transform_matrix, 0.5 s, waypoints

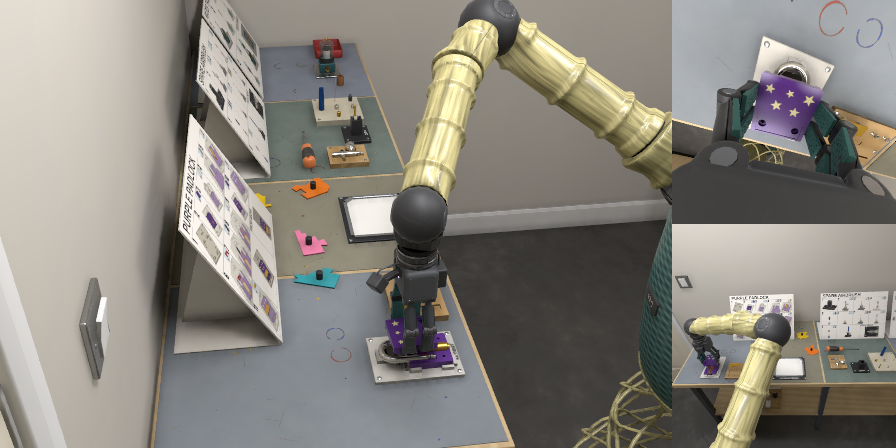R 633 121 72, 0 0 -100, 25 -97 0, 70. Base. Camera 679 1081 930, 7 -83 -56, -100 -8 -1
matrix: 0.968 0.252 -0.001 0.633 0.252 -0.968 -0.004 0.121 -0.002 0.003 -1.000 0.072; gripper: 0.070
base: 0.000 0.000 0.000

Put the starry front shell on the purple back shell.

matrix: 0.981 0.193 -0.003 0.627 0.193 -0.981 -0.001 0.121 -0.003 0.001 -1.000 0.060; gripper: 0.060
base: 0.000 0.000 0.001
